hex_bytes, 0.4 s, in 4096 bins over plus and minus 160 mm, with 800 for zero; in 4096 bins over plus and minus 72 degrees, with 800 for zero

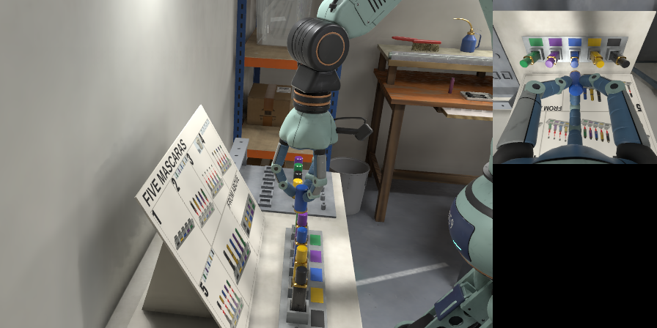R 114 379 749, 0 100 0, -59 0 -80, 16, tips 0 -14 146, 15 8 146, -15 9 145. Base. Camera 559, 2 41 91, 100 -4 0

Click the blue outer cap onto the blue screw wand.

83C7CB97F800800800FD3800800800800800800800800800800800800
